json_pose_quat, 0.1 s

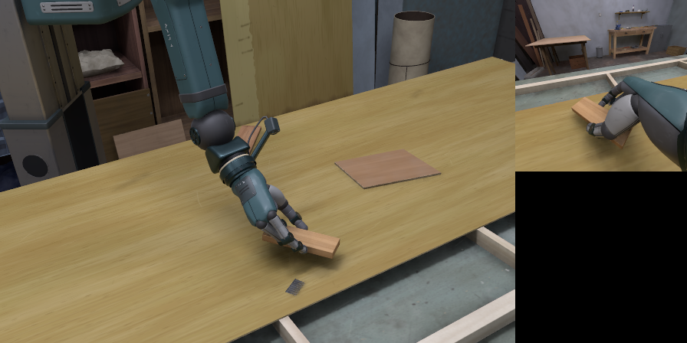R 546 -472 71, 69 0 -72, 1 -100 0, 24, tips 15 20 124, 15 74 125, 6 44 64. Camera 564 -1150 602, -11 85 -51, 99 10 -4
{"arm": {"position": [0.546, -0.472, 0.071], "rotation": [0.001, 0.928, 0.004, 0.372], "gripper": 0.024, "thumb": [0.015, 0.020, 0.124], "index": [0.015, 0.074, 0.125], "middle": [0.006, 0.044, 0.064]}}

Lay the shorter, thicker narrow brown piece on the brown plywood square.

{"arm": {"position": [0.565, -0.439, 0.094], "rotation": [-0.009, 0.928, 0.028, 0.372], "gripper": 0.009, "thumb": [0.017, 0.032, 0.122], "index": [0.016, 0.062, 0.123], "middle": [0.006, 0.045, 0.063]}}
